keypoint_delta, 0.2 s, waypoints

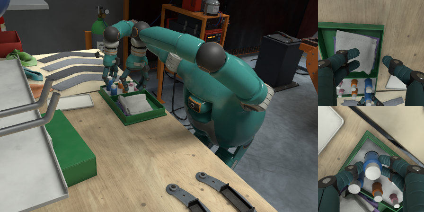R -204 576 1191, -7 100 4, 33 -2 94, 23, tips 0 -20 145, 12 20 146, -12 21 146. L -70 500 988, -11 99 0, -85 -9 -51, 39, tips 0 29 145, 12 -28 146, -12 -28 146. Base. Camera 654, 4 51 86, 100 -7 0

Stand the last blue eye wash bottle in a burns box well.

R500508500505500514495500486t500511496i500491497m500490497 L501501500502499502494499497t500499500i500501500m500500500 B500500500
